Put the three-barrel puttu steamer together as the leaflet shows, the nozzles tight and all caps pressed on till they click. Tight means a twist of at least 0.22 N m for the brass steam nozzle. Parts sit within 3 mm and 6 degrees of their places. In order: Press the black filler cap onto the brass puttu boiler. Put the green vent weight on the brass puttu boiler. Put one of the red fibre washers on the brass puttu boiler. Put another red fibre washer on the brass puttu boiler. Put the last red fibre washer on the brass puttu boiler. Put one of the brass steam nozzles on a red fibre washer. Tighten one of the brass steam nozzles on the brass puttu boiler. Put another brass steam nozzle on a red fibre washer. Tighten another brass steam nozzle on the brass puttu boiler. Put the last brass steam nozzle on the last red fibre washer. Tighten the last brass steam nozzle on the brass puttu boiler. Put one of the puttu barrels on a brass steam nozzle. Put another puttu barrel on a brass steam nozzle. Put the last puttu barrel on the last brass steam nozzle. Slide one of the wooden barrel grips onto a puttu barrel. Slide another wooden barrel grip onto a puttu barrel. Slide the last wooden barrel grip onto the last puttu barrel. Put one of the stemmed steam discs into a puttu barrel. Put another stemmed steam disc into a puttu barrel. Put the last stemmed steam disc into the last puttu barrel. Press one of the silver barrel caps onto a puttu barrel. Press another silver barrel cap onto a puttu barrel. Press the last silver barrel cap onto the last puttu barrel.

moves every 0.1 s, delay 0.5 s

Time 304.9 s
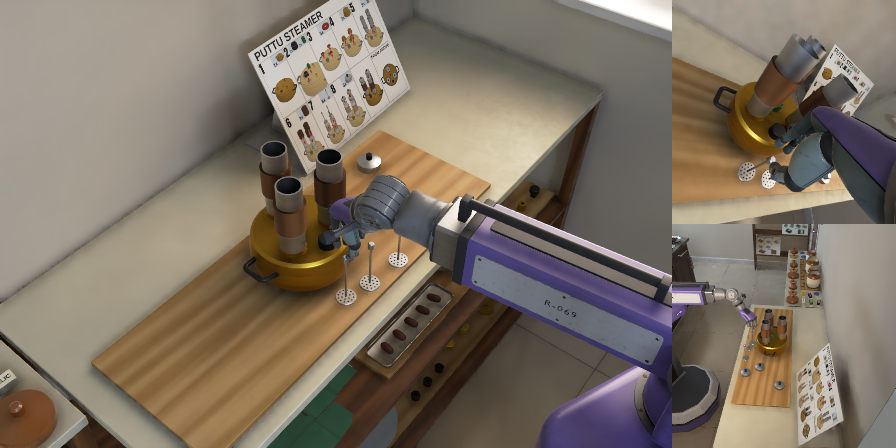C546 R503751480500600500459500591020t515529622i524564623m506564623r491531578l482532570e539701442

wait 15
R501504500
R500509500
R500512500
R501512500t500502500i500497500m501498500
R501508500t500505500i500494499m501494500
R501504500t500506500i500494499m500494500
Rt500505500i500496499m500495500
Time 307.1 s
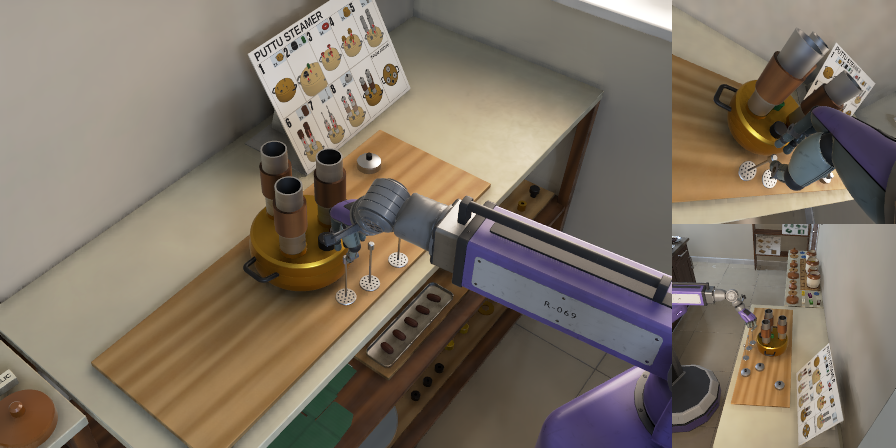C546 R503753480500600500459500591018t515531622i524564623m506564623r491531578l482532570e539702442

Rt500503499m500497499
Rt500507497i499497499m500496498r500499497l501500498
Rt500506497r500499496l502499496
Rt500504498i500499500m499497499r500499496
Rt500504498i500499500m499497498r500499496l501499496
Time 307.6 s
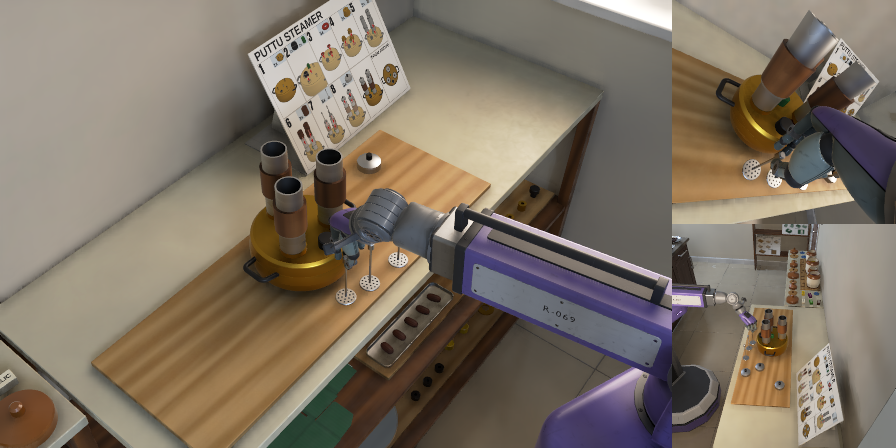C546 R503758480500600500459500591009t515535622i524559622m507560623r491531578l482532570e539706442

Rt500506498i500498499m500496498r500499496l501499496
Rm500496498r500499496l501499496
Ri500497499r500499496l501500496
Rr500499496
Ri499498500r500499496l501500498
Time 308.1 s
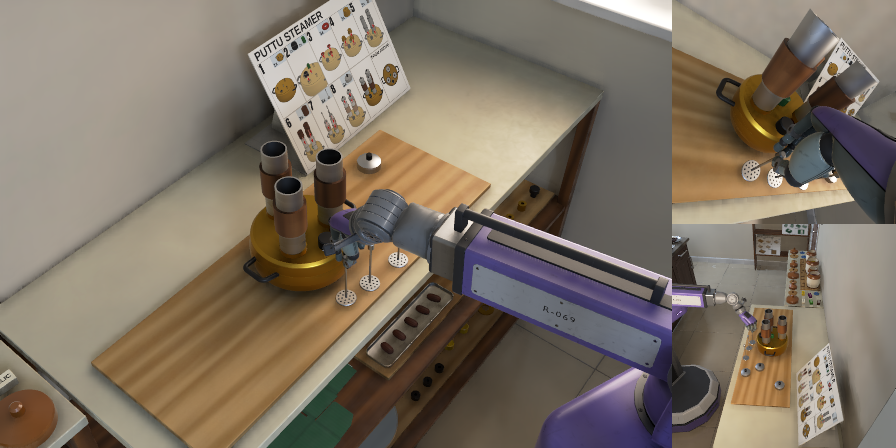C546 R503758480500600500459500591005t516537621i523557622m506558623r491531576l483531567e539706442

Rm500495498r500499496l500500498
R501497500
R501493500t500506498r500500496
R501488500
R502478500
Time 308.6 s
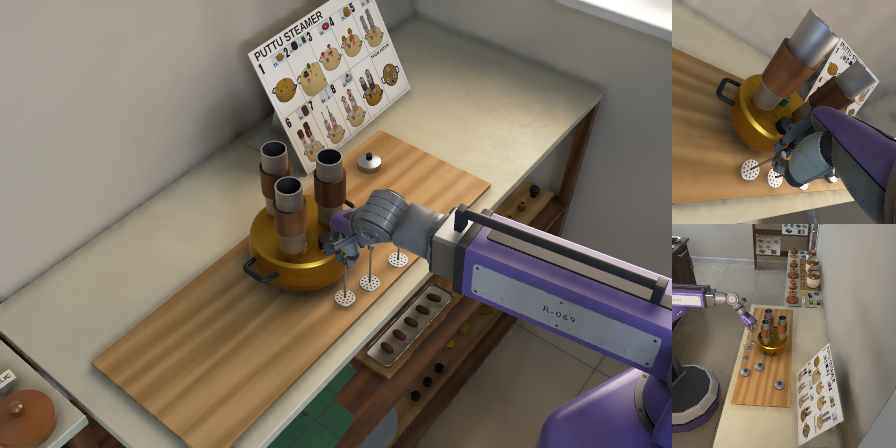C546 R503758480500600500459500591004t516538621i524556621m506558623r492529570l483531561e539706442

R501466500
R501454500
R500447501t499507498i500498499r500501497l501500500
R499442501t499508497i500497499m500494498
R498440502t500509497i500496499
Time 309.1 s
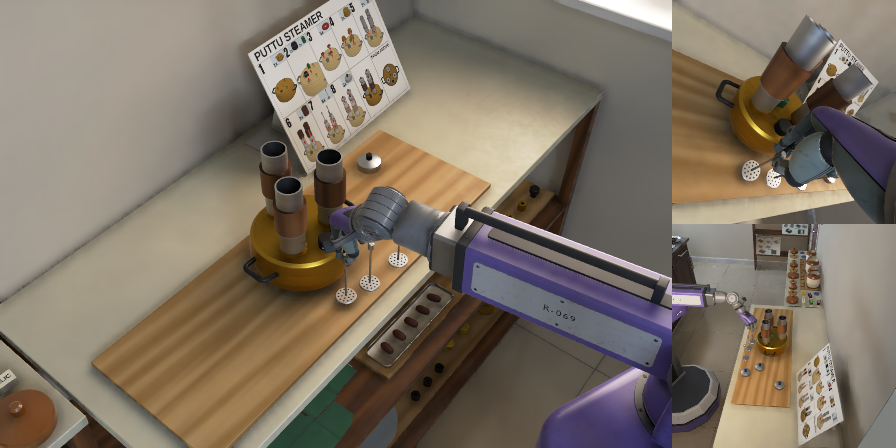C546 R503756480500600500459500591004t516538621i523556621m506558623r492528566l483531558e539705442

R497440502t500510496m499493497
R496440503
R493441504t500510497m499492497
R491442505t500508497m500493497
R486446507t500507498i499498499m500494498
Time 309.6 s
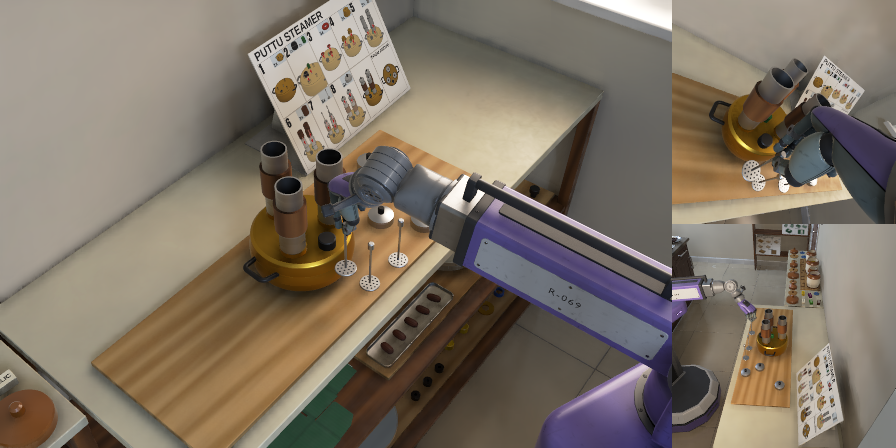C546 R503734480500600500459500591004t515538621i523555621m506558623r492529565l483531557e539687442

R481452510t499505499i499499500m500495499
R474464514t499504499i499500500m500496499r500500499l501500502
R468479517t499503499i500501500r500500501l501500504
R467492517500500501500t500503499m500497498r499501503l500501505
R472500515t500502499i500501500r499501504l500501506
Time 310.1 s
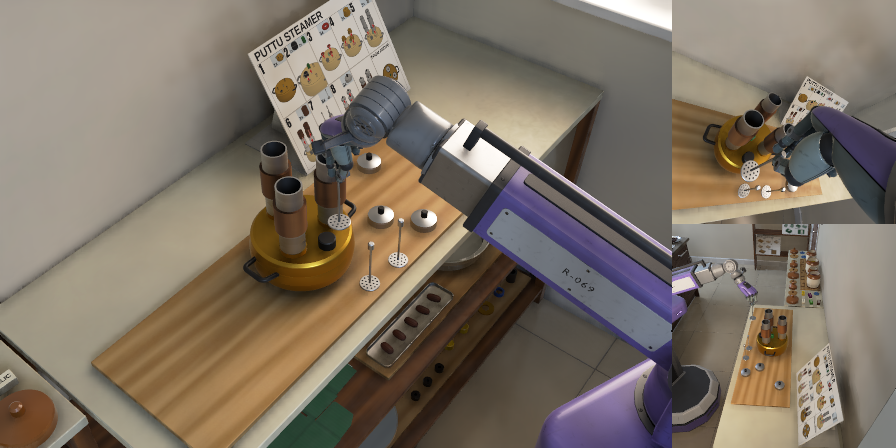C546 R500705482500600500459500591002t515538621i524554621m506558623r492529565l483531557e534663445

R479503511m500497499r499501504l500501506
R487506507t499502499r500500503l500500505
R494507503t500505499i500499500m500496499
R499506501t500507498i500498499m500495498r500500498l501500501
R501503500r500499496l501500498
